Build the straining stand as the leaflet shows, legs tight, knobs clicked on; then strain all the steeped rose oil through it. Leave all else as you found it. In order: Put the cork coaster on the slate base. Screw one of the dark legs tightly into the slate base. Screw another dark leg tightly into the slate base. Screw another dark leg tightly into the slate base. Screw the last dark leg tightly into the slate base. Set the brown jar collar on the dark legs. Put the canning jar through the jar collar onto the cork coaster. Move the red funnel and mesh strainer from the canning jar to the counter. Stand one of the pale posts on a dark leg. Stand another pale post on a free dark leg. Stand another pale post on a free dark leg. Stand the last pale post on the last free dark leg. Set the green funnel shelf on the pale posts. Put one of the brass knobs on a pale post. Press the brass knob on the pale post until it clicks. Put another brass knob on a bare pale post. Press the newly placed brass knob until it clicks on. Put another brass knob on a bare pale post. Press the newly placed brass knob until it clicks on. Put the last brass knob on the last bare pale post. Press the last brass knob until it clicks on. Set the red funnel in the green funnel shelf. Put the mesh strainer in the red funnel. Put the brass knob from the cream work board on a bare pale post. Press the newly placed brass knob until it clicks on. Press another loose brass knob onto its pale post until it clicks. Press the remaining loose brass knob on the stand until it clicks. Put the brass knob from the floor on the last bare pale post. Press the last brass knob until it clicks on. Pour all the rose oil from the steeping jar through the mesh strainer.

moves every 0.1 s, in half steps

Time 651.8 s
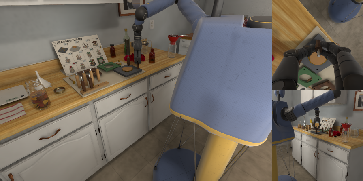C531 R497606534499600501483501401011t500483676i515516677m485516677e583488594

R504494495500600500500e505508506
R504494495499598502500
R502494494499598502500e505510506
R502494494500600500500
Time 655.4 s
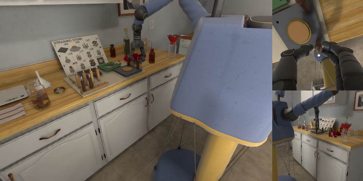C531 R496605533499600501591500542025t500475676i515523678m485523678e582479589

R502498497500402500500
R502498497501402498500e502494497
R502496497501400498500
R502496494502400501500e505490496
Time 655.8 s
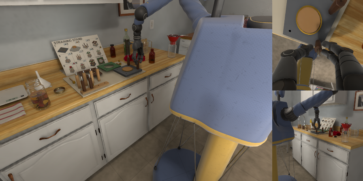C531 R496605533500600501541499591025t500475676i515523678m485523678e582477587

R504498495500400500500
R502498497500426500500
R501498498500464500500
hold
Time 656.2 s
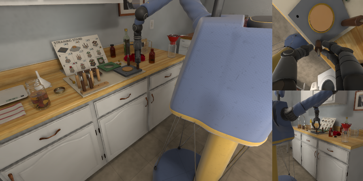C531 R497605533499600501499499600025t500475676i515523678m485523678e582476587

hold
Rt500501500i500498500m500498500
R500496497500502500500t500505500i500494500m500494500
R500496497500504500500
Rt500505500i500494500m500494500
R501498496500504500500t500502500i500494499m500499499
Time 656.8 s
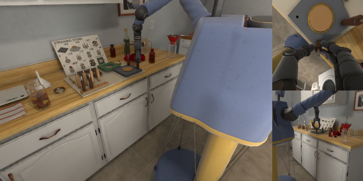C531 R497605533499600500501500600017t500479677i515518679m485519679e582476587

R501498496500504500500t500505498i500495498m500495498
R501498496500506500500t500516493i500487495m500486494e501500498
R500498497500514500500t500526488i500480491m500478491
R500498497502528501500t500520491i500484493m500483493
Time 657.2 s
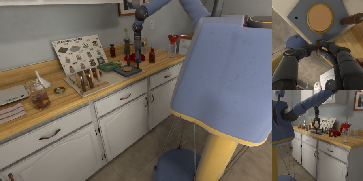C531 R497605533499600500506500600012t500481676i515516678m485516678e582476587

R500496497500556500500t500520491
R500496497500582500500i500484493m500483493e500510507
R498496499500596500500t500523489i500482492m500482492
R498496499500598500500t500526487i500480491m500479491e502510507
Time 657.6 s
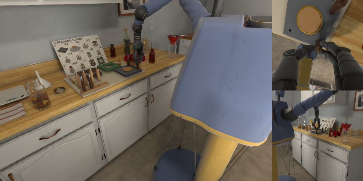C531 R496605533499600501555499583012t500482676i515516678m485516677e582478588

R498496499499598502500t500528486i500478490m500478490
R501496498499598502500
R501496498500598500500e503512510
R501496498500598500500
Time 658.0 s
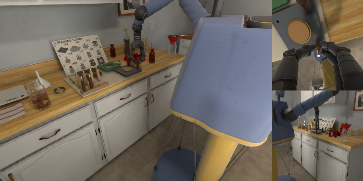C531 R496606533499600500596501527011t500482676i515516678m485516677e582480589

R501496498500598500500e502510507
R501496498500598500500
R501496498500598500500e504512508
R503496500499598502500
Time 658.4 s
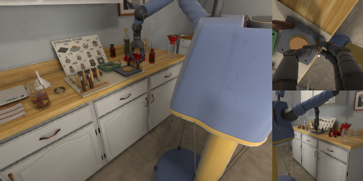C531 R496606534500600501591501458011t500482676i515516678m485516677e582482590

R504496498499598502500e508514509
R504496498500598500500
R502496497500598500500
R502496497500598500500e504512508
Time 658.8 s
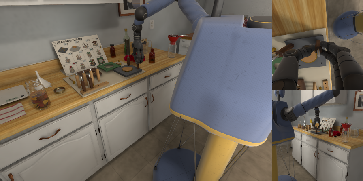C531 R496606534499600501550501413011t500482676i515516678m485516677e582484592

R502496497500598500500
R502496497500598500500e505508506
R502494497499600502500
R504494495499600502500
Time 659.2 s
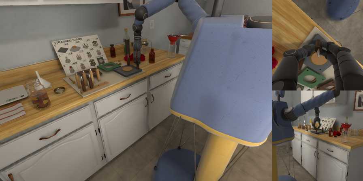C531 R497606534499600501472500404011t500482676i515516678m485516677e583486593

R502494497500598500500e502510507
R501494496500598500500
R502494494500598500500e502508504
R502494494500598500500
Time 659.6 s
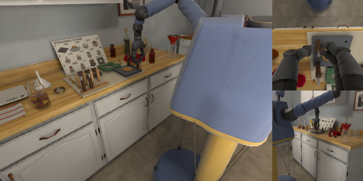C531 R497606534499600501416500445011t500482676i515516678m485516677e583488594

R501494496500596500500e502508504
R501494496500570500500
R501494496502532501500
hold
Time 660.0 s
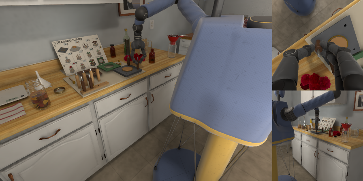C531 R497606533500600501400500491011t500482676i515516678m485516677e582489594

R500494497500500500500
hold
Rt500525487i500480491m500480492
Rt500512495i500491497m500491497
R500494497500498500500t500499500i500501500m500501500
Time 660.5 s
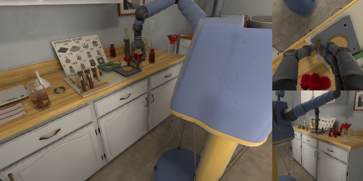C531 R497606533500600501400500491012t500482676i515516678m485516678e582489594

R500494497500492500500t500498500i500502500m500502500
R500496497502484501500t500498500i500503500m500503500
R501496498502458501500t500497500i500503500m500503500
R501498498500426500500m500503500e506498499
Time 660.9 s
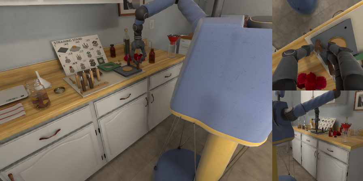C531 R497605533499600501403499476018t500478676i515519678m485519678e583489594

R501498498501408498500
R500498497501402498500i500503500m500502500e501494498
R500498497501402498500m500502500
R498496499500402500500t500499500e504496498
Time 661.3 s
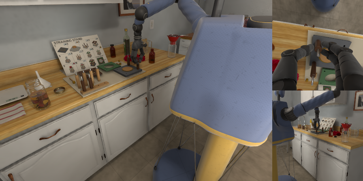C531 R497605534500600501440500420023t500477676i515522678m485522678e582487593

R498498499500402500500
R498496499502402501500e504496498
R500498497502402501500
R498496496503402500500e501492496
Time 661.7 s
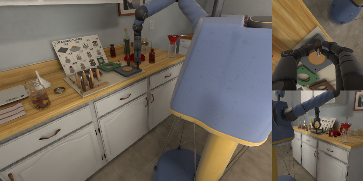C531 R497605534499600501506501400024t500476676i515523678m485523678e583485592

R498498496501402498500
R498496496501400498500e501490496
R501498496500402500500
R501498496502402501500e504492495
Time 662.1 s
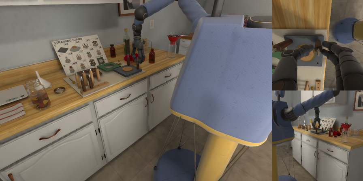C531 R496605534500600501570501428024t500476676i515523678m485523678e582483591

R501498496502402501500
R499496494501402498500e501492496
R499496494501402498500
R499498494501402498500e500492497
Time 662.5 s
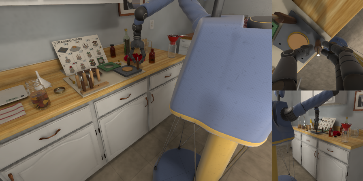C531 R496605533500600501600500491024t500476676i515523678m485523678e582481589

R501498496500402500500
R501498496500402500500e504492498
R501496496502402501500
R501496496502402501500e504492495
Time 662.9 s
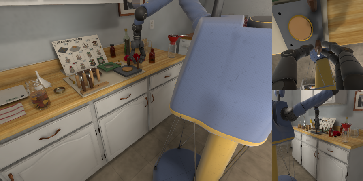C531 R496605533499600501581500558025t500476676i515523678m485523678e582479588

R504498495501402498500
R502498497501402498500
R502496497500402500500e507494498
R502496497500402500500
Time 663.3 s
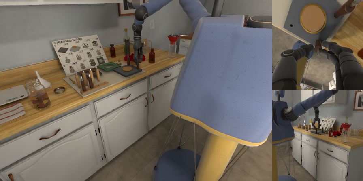C531 R497605533499600501524499597025t500476676i515523678m485523678e582477587

R504496495500416500500
R502498497500454500500
R500498497500486500500
hold
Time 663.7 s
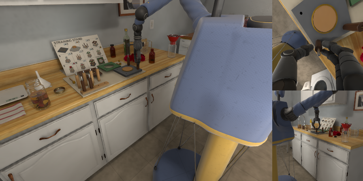C531 R497605533499600500485499599025t500476676i515523678m485523678e583476587

hold
Rt500504500i500495500m500495500
R501498498502502501500
R501498498502504501500t500504500i500495500
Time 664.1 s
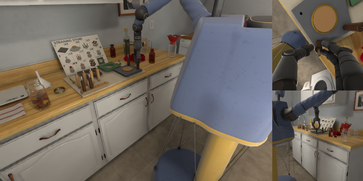C531 R497605533499600501486499599019t500478676i515520678m485520678e582476587

R501496498500504500500t500504500i500495500m500495500
R500496497500504500500t500501500i500499500m500499500
R501498496500506500500t500511496i500491497m500492497e501500498
R501498496500514500500t500522490i500483493m500484493
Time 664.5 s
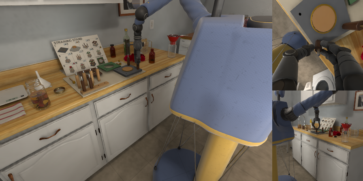C531 R497605533499600501489499599015t500480677i515518678m485518678e583476587

R500496497500528500500t500529485i500477489m500477489
R500496497500556500500m500479491
R498496499500582500500t500528486i500477490m500478491e500510507
R498496499500596500500i500477490m500479491
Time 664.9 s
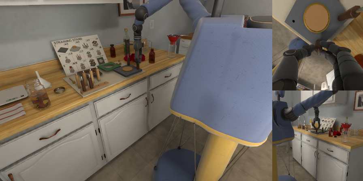C531 R497606533499600501526499596011t500482676i515516678m485515677e582477587

R498496499500600500500e501512508
R498496499499600502500
R498494499499600502500e506512509
R500494500499600502500
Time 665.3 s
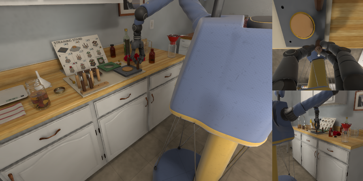C531 R496606533499600501583500555011t500482676i515516678m485515677e582479589

R500496500500600500500
R500494500500600500500e504512508
R501494498500600500500
R501494498500598500500e507510508
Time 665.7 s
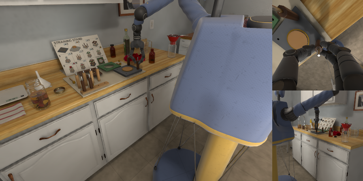C531 R496606533500600501599500486011t500482676i515516678m485515677e582481590

R503494500499598502500
R503494500502600501500e506512509
R503494500502600501500
R502494497500600500500e504510508
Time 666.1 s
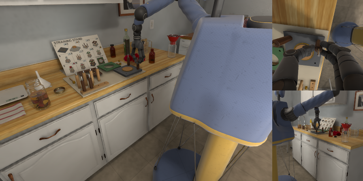C531 R496606534500600501566501425011t500482676i515516678m485515677e582483591

R504494498499600502500
R504494498499600502500e508510506
R504494498500600500500
R504494495500598500500e502510507
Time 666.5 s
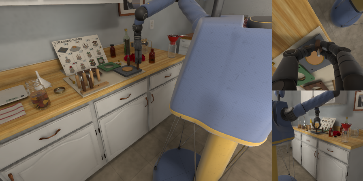C531 R497606534499600501500501400011t500482676i515516678m485515677e583485592

R504494495500598500500
R504494495500600500500e504510505
R504494495500598500500
R502494494500588500500e504508505
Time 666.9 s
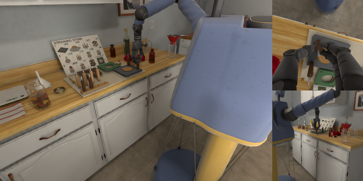C531 R497606534500600501435500424011t500482676i515516678m485515677e583487593

R502494494500574500500
R501494496502562501500
R501494496502550501500
R501494496500540500500e505502504
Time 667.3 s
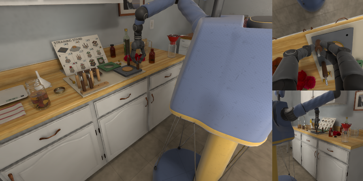C531 R497606534499600501408500461011t500482676i515516678m485515677e583489594

R501494496500530500500
R501494496500518500500
hold
hold
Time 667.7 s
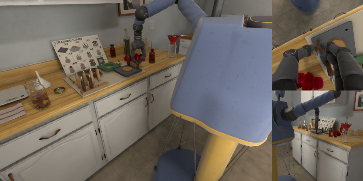C531 R497606533499600501403500475011t500482676i515516678m485515677e583488594

hold
hold
hold
R501494496500512500500
R501494496500520500500
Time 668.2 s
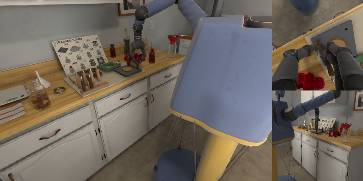C531 R497606533499600501402500479011t500482676i515516677m485515677e583488594

R501494496500516500500
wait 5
Rt500515494i500489496m500489496
Rt500500499i500499500m500499500
Rt500498500i500501500m500501500
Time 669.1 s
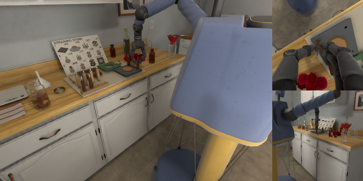C531 R497606533499600501401499483012t500481676i515516678m485516678e583489594

Rt500497500i500503500m500502500
Rt500497500i500504500m500503500
Rt500492500i500509500m500509500
Rt500491501i500511500m500512500
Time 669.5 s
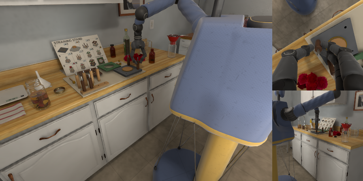C531 R497605533499600501401499484021t500477676i515521678m485520678e583489594

Rt500494501i500508500m500510500
Rt500497500m500504500
hold
hold
hold
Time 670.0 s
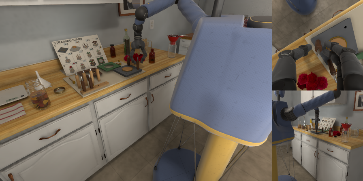C531 R497605533499600501401500484036t500470676i515528678m485529678e583489594

R500478497
R500458497
R500448497e520474490
R499448494500498500500e520454477
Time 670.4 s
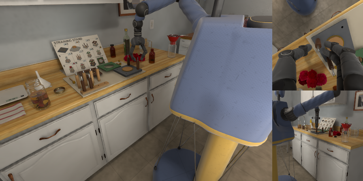C531 R497598533499600501401499484036t500470676i515528678m485529678e585485593

R486436482500484500500e509434462
R468428466500466500500e488436456
R439440444500442500500e449450454
R415458426500420500500e417460447
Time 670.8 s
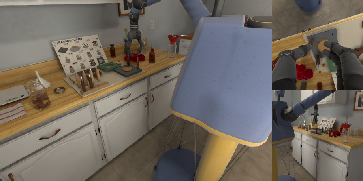C531 R488585525499600500411499454036t500470676i515528678m485529678e581472584

R401480415500408500500e398470443
R399492414499406502500e396478442
R401502413499406502500
R402506414498408503500e393504447
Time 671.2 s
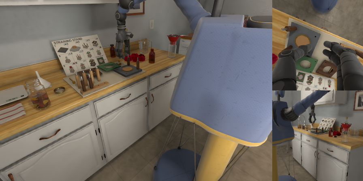C531 R470584510500600499452499413036t500470676i515528678m485529678e559466570

R402510411498406503500
R401512413498406503500
R400512410499406502500e401496415
R400510410499408502500e405492403
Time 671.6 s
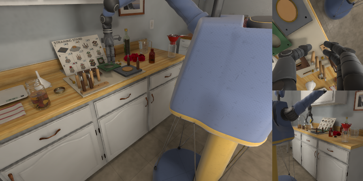C531 R447588489501600498525497403036t500470676i515528678m485529678e536466554

R401508408500408503500e411492395
R406510409499410502500e416496392
R411510413499416502500e423500392
R416508419499422502500e434502395
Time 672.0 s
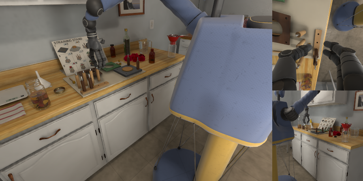C531 R428590470504600498578496437036t500470676i515528678m485529678e518464530

R430504430500434503500e447502407
R445502443500446503500e459504421
R460500457499460502500e472504444
R472502471499474502500
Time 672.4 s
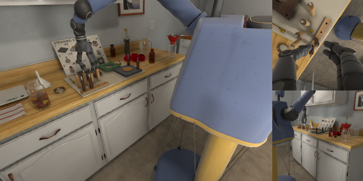C531 R417591459504600499595496469036t500470676i515528678m485529678e509464512

R486500485500488503500
R496500495500496503500
hold
hold
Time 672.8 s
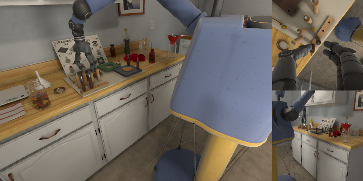C531 R415592458503600499596497472036t500470676i515528678m485529678e508464509

hold
hold
hold
R504522498t500504500i500495500m500495500
R505548496
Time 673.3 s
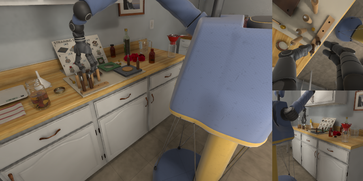C531 R416595458503600499596497472033t500472676i515527678m485527678e508465510

R504562498t500504500i500495500
R502558497t500504500i500495500m500495500
R502546497t500504500i500495500m500495500
R502532497500500500500t500504500i500495500m500495500
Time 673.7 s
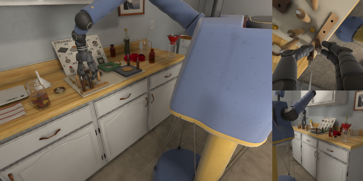C531 R416606458503600499596497472022t500477676i515521678m485521678e503471512

R501516498t500504500i500495500m500495500
Rt500504500i500495500m500495500
Rt500504500i500495500m500495500
Rt500501500i500499500m500499500
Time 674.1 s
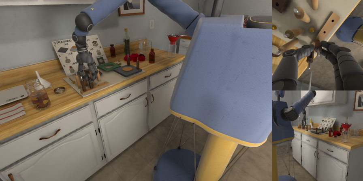C531 R416608458503600499596497472015t500479677i515517679m485517679e502473512

Rt500507497i500495497m500495497
Rt500514494i500489495m500490495
R501494498t500519492i500486494m500486494
R501480498e505490494
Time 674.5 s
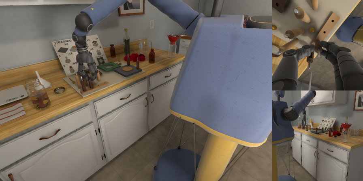C531 R416607458503600499596497472012t500481676i515516677m485517677e502473512

R503462500500496500500i500487495m500486495e513478492
R514450511500482500500e525466496
R528448526500464500500
R542452554500440500500
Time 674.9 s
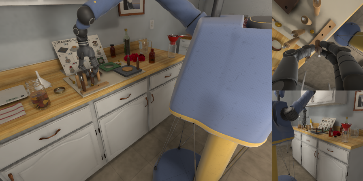C531 R420598462503600500599497490012t500481676i515516677m485516677e508465512

R552458577500422500500
R559472592500414500500e568440519
R561480599500412500500
R561488601501410498500
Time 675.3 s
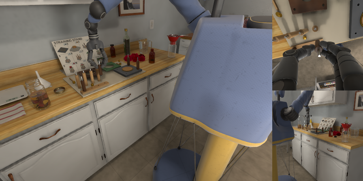C531 R431593482502600502587497550012t500481676i515516677m485516677e523452516

R562494604501410498500
R561498606500410500500e558462516
R558500606500410500500
R552500597502416501500
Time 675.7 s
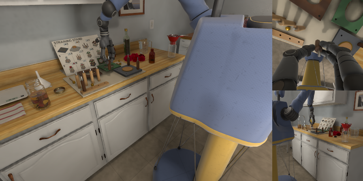C531 R443593505501600503539497592012t500481676i515516677m485516677e537443520

R547504591503422500500e539486525
R543506590503426500500e536506555
R537508590501426498500e535522584
R529512584501432498500e529530587
